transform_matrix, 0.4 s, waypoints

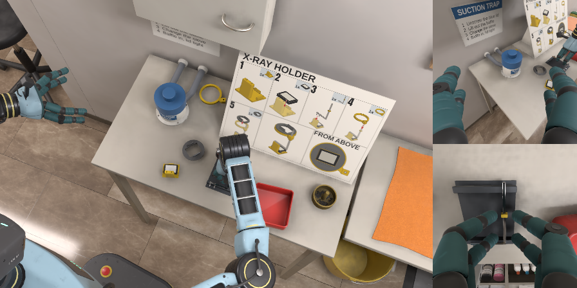R 536 -229 27, -1 -1 -100, 10 -99 0, 18, tips 19 -17 131, 19 17 131, -19 17 131, -19 -17 131. L 472 207 255, 74 -52 -43, -58 -82 0, 112, tips 19 66 131, 19 -66 131, -19 -66 131, -19 66 131. Base. Camera 154 -375 1252, 34 18 -92, 46 -89 0
right matrix: 0.995 0.101 -0.007 0.536 0.101 -0.995 -0.006 -0.229 -0.007 0.005 -1.000 0.027; gripper: 0.018; thumb: 0.019 -0.017 0.131; index: 0.019 0.017 0.131; middle: -0.019 0.017 0.131; ring: -0.019 -0.017 0.131
left matrix: 0.346 -0.579 0.738 0.472 -0.247 -0.816 -0.523 0.207 0.905 -0.001 -0.425 0.255; gripper: 0.112; thumb: 0.019 0.066 0.131; index: 0.019 -0.066 0.131; middle: -0.019 -0.066 0.131; ring: -0.019 0.066 0.131
base: 0.000 0.000 0.000

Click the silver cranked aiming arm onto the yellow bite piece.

right matrix: 0.995 0.101 -0.005 0.536 0.101 -0.995 -0.005 -0.229 -0.005 0.005 -1.000 0.022; gripper: 0.015; thumb: 0.019 -0.015 0.131; index: 0.019 0.014 0.131; middle: -0.019 0.015 0.131; ring: -0.019 -0.014 0.131
left matrix: 0.345 -0.579 0.739 0.472 -0.247 -0.816 -0.523 0.207 0.905 -0.002 -0.425 0.255
